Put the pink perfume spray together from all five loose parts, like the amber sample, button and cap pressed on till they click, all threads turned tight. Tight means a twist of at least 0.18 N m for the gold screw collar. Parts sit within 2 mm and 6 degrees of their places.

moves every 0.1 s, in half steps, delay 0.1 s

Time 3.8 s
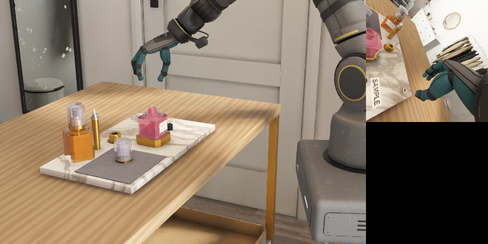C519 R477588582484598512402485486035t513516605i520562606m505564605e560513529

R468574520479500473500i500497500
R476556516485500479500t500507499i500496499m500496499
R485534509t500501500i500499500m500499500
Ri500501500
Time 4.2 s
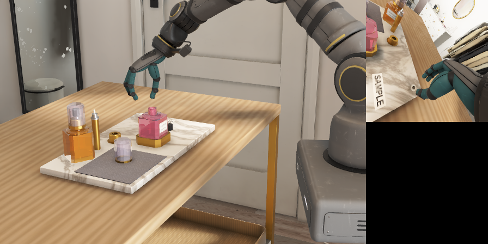C519 R472599585499600501401499487027t513519604i520558605m505560605e549525537

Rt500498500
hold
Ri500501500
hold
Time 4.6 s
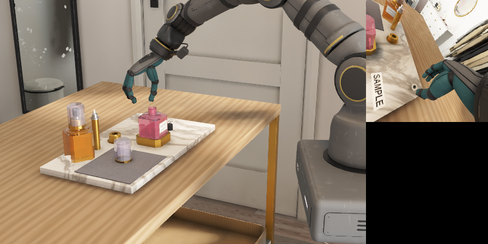C519 R472601585500600500401500487030t513518604i520560605m505560605e547528537

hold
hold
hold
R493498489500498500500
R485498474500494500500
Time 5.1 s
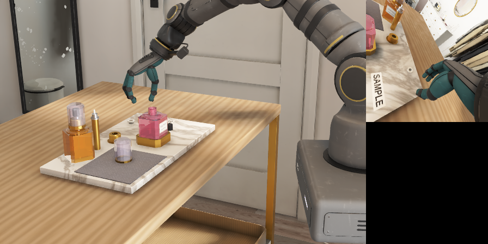C519 R472600585500600500401500487030t513518604i520561605m505560605e547528537

R475498456500490500500
R468500445500488500500
R468500445498488499500
R472500454498490499500
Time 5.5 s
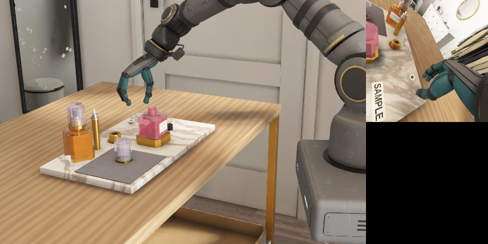C519 R468600578500600500402500481030t513518604i520561605m505560605e546527535

R481498469
R491498485500496500500
hold
hold
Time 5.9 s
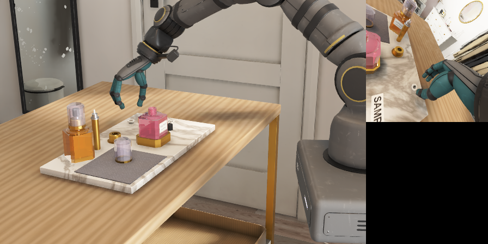C519 R465600574500600500402500478030t513518604i520561605m505560605e545526534

hold
R498518499
R498536499
R498550499
R500552500
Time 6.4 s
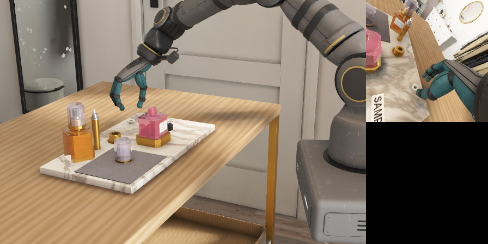C519 R465603574500600500402500478030t513518604i520561605m505560605e544528535

R500544500
R500532500
R500520500
R500508500
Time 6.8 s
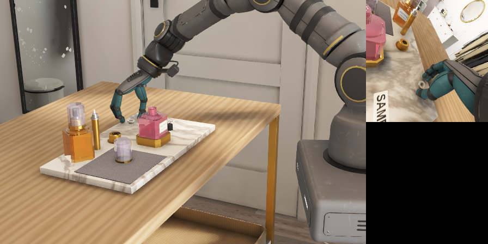C519 R465610574500600500402500478030t513518604i520561605m505560605e544530536

hold
hold
Rt500505500i500495500m500495500
hold
Ri500494500m500495500
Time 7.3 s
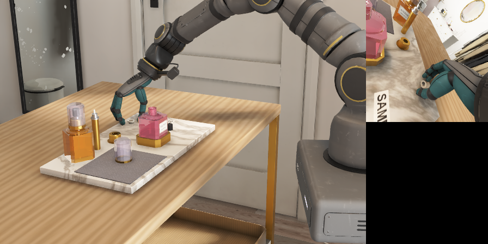C519 R465610574500600500402500478026t513520604i520559606m505558605e544530536

R500502500500500500500t500504500i500494500m500495500
Rt500504500i500494500m500495500
Ri500493499m500495500
Rt500503500i500492499m500495500
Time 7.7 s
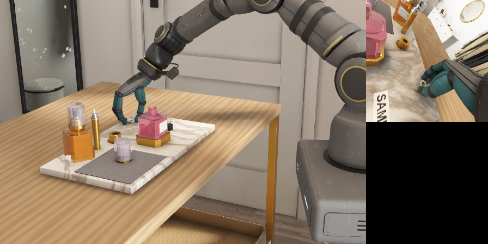C519 R465610574500600500402500478015t513525604i520553606m505551605e544530536

Rt500504500i500493499m500495500
Rt500499500i499499500m500495500
Rt500504499i499498499m500499499
Rt501508498i499497499m500498498
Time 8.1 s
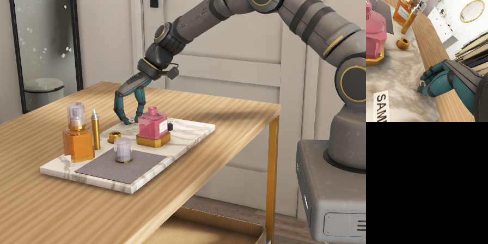C519 R465610574500600500402500478013t513524605i520550606m505548606e544530536

hold
Ri499496499m500497499
Rt500508498
hold
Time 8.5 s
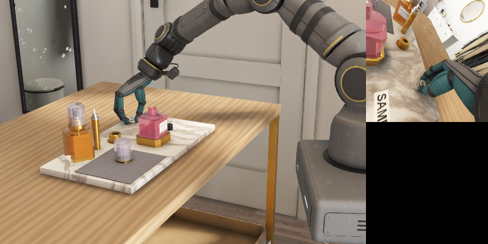C519 R465610574500600500402500478011t513526605i520550606m505549605e544530536

hold
R500486500t500506498
R502468497500498500500t500505499m500498499
R507438485500492500500i500497499
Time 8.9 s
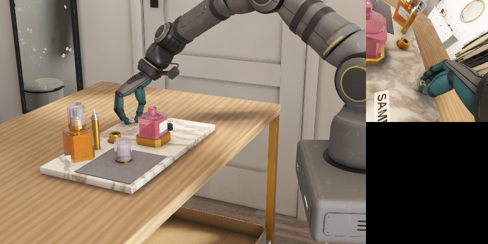C519 R465610574500600500402500478011t513526604i520550606m505549605e544530536

R515418469500488500500t500504499
R526408448500482500500m500499499
R537408426500480500500
R544416410500478500500
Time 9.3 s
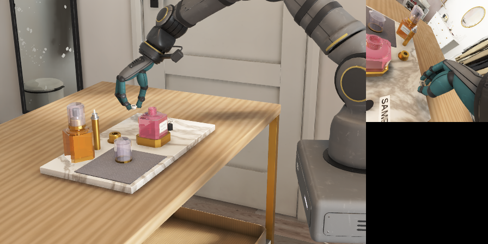C519 R469596568500600500404500471011t513525605i521550606m505549605e549521531

R549426399498478499500i499498500
R550440397498480499500
R548450400498480499500
R541464415498484499500i499497499
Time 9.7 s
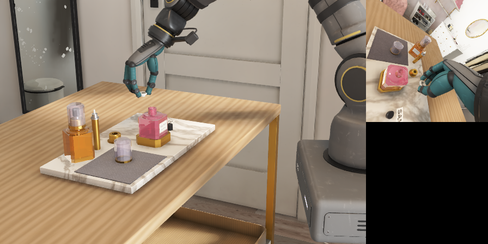C519 R475586554499600500408500462012t513526604i520551606m505549605e556513524

R533474436498488499500
R520486461
hold
hold
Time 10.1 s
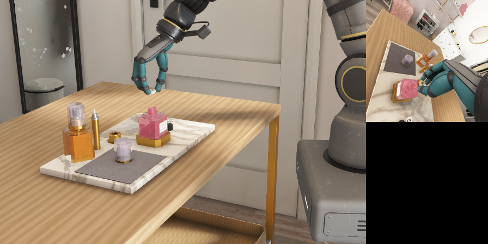C519 R481582544500600500410499456012t513525604i520550606m505549605e562507517

R500500500500498500500
R500500500
hold
hold
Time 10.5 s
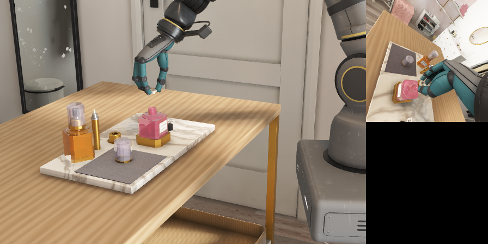C519 R481582544500600500411499455012t513525604i520550606m505549605e563507517

R497514501498500496500
R496528502
R494540501496500495500
R496540502
R497534501
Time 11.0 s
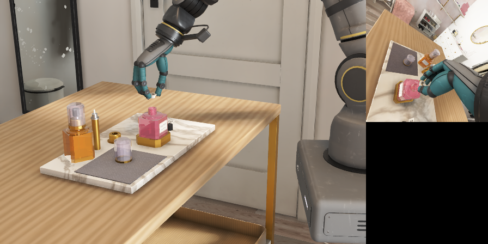C519 R480586544502600498411501455012t513525604i520550606m505549605e560508519

R500528500
R500520500
R500514500t501504499m500499500
R500508500
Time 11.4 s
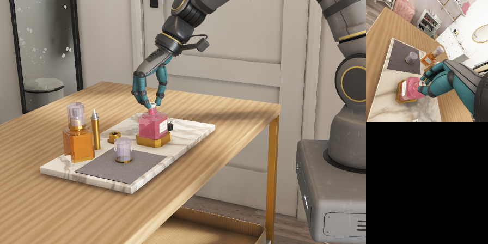C519 R480591544502600498411501455012t513525604i520550606m505549605e559509520

hold
R502506501500500500500
hold
hold
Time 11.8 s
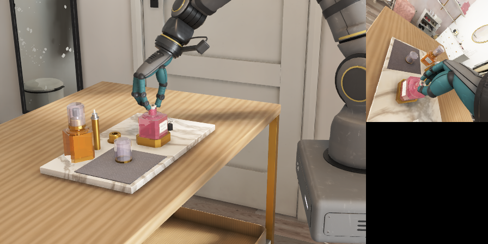C519 R480591544501600498411500455012t513525605i520550606m505548605e559509520

hold
Rt500502499i500499499
Rt499500500i500499500
Rt500499500i500501500m500501500
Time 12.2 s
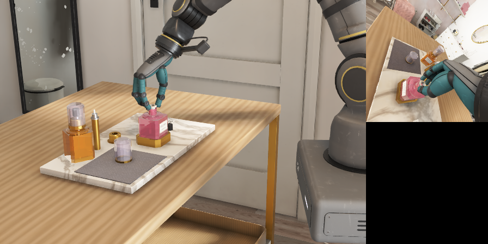C519 R480591544501600498411500455012t513525604i520550606m505548604e559509520

Rt500499500i500502500m500502500
Rt500498500i500503500m500503500
Rm500504501
hold
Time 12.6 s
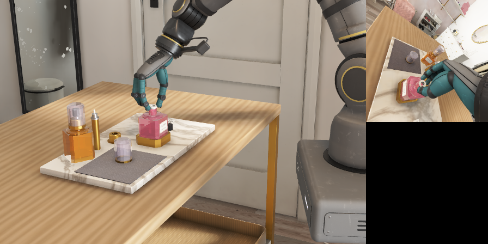C519 R480591544501600498411500455016t513522605i520553606m505549603e559509520

Rm500504502
R499494502t500497500i500506500m500510502
R499480502t500498500i500505500m500512503
R482466496500506500500m500509502
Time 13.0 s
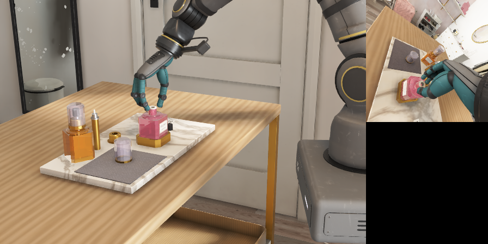C519 R480591544501600498411500455024t513520605i520557606m505557605e559509520

R455458486502514501500m500502500
R422460475502522501500i500500499m500498499
R395468465502528501500
R382476462502530501500
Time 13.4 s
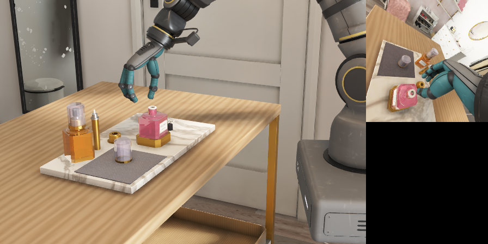C519 R473585542501600499408501462026t513520605i520558605m505559605e559509518

R383484460503530502500
R396488466503528502500
R416492471502522504500
R443494481501516503500
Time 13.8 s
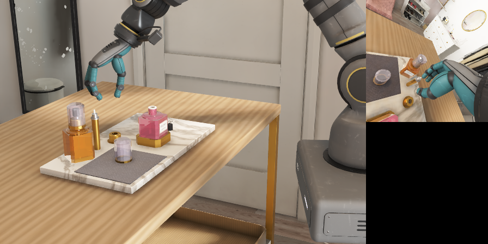C519 R456583536501600500403501477026t513520605i520558605m505558605e550513516

R469496490
hold
R496498500
hold
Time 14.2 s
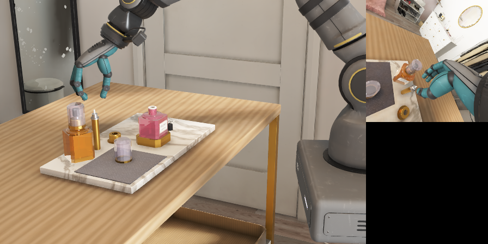C519 R450582534500600500402500482026t513520605i520558605m505558605e546515514

hold
R499518502
R499536502
R501552503
R502554501
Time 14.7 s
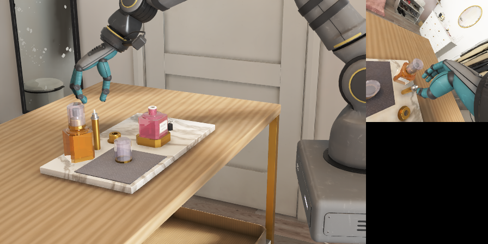C519 R450585534500600500402500482026t513520605i520558605m505558605e546515515

R502544501
R500532500
hold
hold
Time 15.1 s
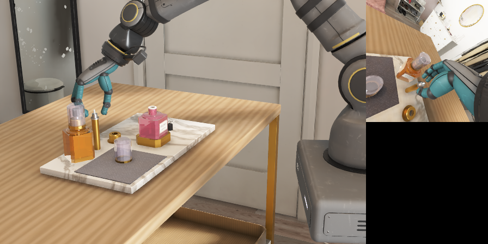C519 R450592534500600500402500482026t513520605i520558605m505558605e544517516

R500502500
Rt500503500i500498500m500498500
Rt500505500i500496500m500495500
Rt500505500
Rt500505500i500496500m500495500
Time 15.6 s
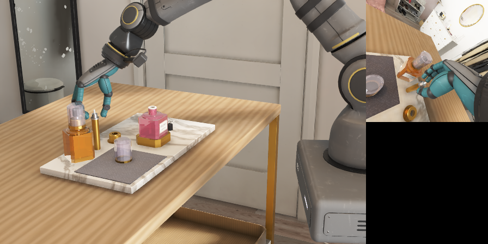C519 R450593534500600500402500482022t513522605i520557605m505556605e544517516

Rt500505500i500496500m500495500
Rt500505500i500496500m500495500
Rt500505500i500496500m500495500
Rt500505500i500496500m500495500
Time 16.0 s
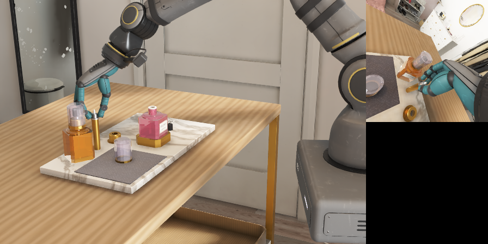C519 R450593534500600500402500482010t513528605i520551605m505550605e544517516

Rt500500499i500496500m500500499
Rt500500499i500495500m500500499
Ri500495500
Rt500506499i499500500m500497500
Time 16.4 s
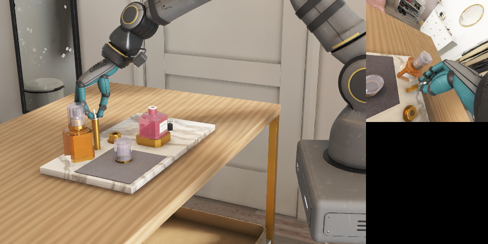C519 R450593534500600500402500482008t513528605i521547606m505550605e544517516

Rt501508498m500496499
Rt501507499i499501499m500497499
Rt501505499i499499499m500496498
hold
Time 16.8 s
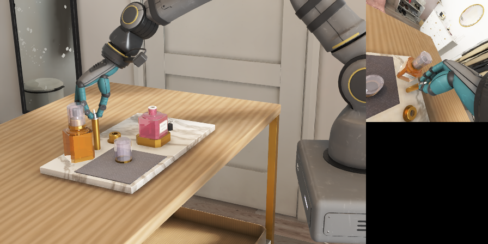C519 R450592534500600500402500482007t513530604i520548606m505550606e544517516

hold
R500484500
R500466500
R500436500
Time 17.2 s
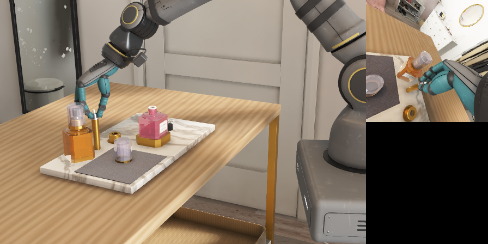C519 R450592534500600500402500482007t513530605i520548605m506550606e544517516

R502416501
R511404505500494500500
R528404508500486500500
R555424518500474500500
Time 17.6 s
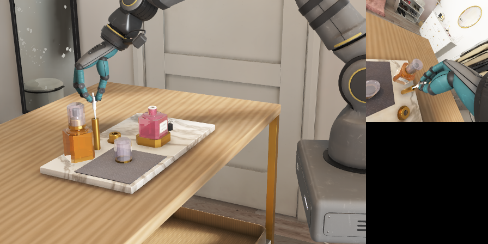C519 R451581534500600500402500481007t513530605i520548605m506550606e547515515

R581450525500464500500
R599472531500458500500
R605484535500456500500
R602490533499456497500t499505498
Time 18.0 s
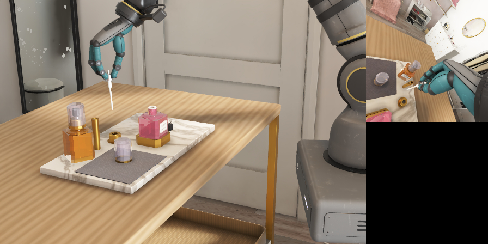C519 R461571537499600500406500466006t513530605i520548605m506548605e554510516

R596494532499460497500
R578496525499466497500
R558498520500474500500
R536500511
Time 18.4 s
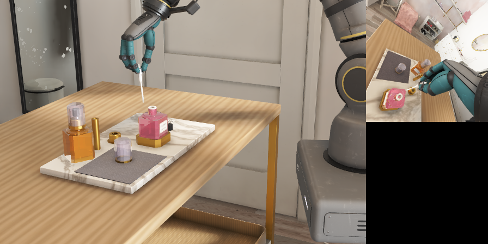C519 R477570543500600500417500445006t513530604i520548605m506548605e562507517

R517500506
hold
hold
hold
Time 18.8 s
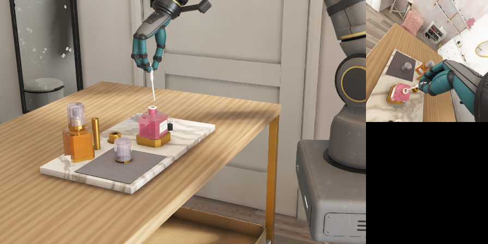C519 R481570544499600500420500441006t513530604i520548605m506548605e562507517

R494506501
R490512501
R488516500
R493516500
R496518500
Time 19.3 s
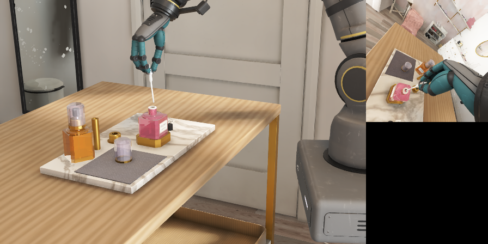C519 R480571544500600500420500441006t513530604i520548605m506548605e561508518

R499520502
R503526499500500504500
R507532500499500509500
R512540500500500514500
